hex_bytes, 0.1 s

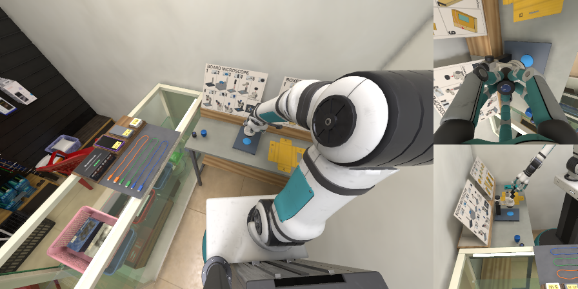R 225 596 550, 22 82 54, -93 33 -12, 25, tips 0 -19 146, 19 -6 146, 12 17 146, -13 17 146, -19 -7 146. Base. Camera 847, 0 82 57, 100 0 0

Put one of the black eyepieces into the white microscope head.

800800800800800800EEF8007FA80E80080080080C7F08098008008007F580F805800800800
